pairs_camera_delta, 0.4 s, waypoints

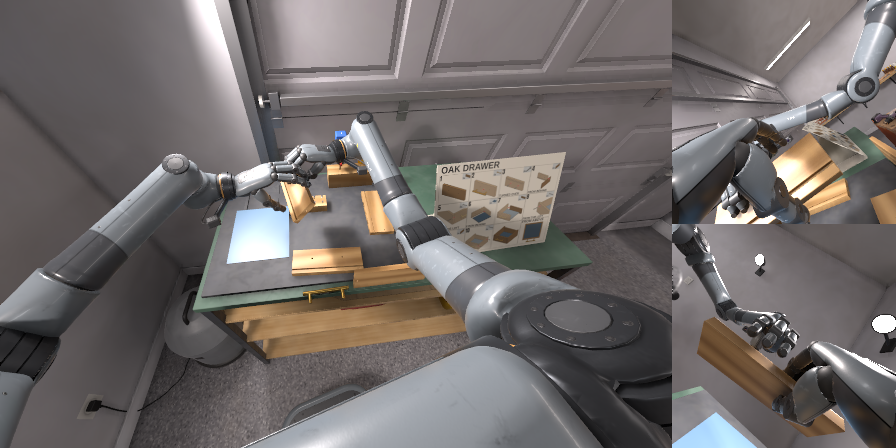R -120 -125 636, -67 65 35, -65 -29 -71, 8, tips 16 34 123, 25 59 124, 6 59 124, -14 58 121. L -112 -75 578, 67 29 69, -67 64 38, 85, tips 17 4 123, 28 -97 124, 6 -98 125, -17 -97 121. Base. Camera 634, 0 -66 -75

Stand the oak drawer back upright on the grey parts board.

R: position x=+52 y=+46 z=+12 rotation rx=-13.4 ry=+18.3 rz=+7.1 grip=-8 thumb thumb_x=+8 thumb_y=+45 thumb_z=-27 index index_x=-2 index_y=-24 index_z=-12 middle middle_x=+0 middle_y=-13 middle_z=-6 ring ring_x=+1 ring_y=-9 ring_z=-4 | L: position x=-16 y=-7 z=-17 grip=+1 thumb thumb_x=+0 thumb_y=+0 thumb_z=+1 index index_x=+0 index_y=+0 index_z=+0 middle middle_x=+0 middle_y=+0 middle_z=+0 ring ring_x=+0 ring_y=+0 ring_z=+0 | base forward=+0 left=+0 turn_left=+0.0
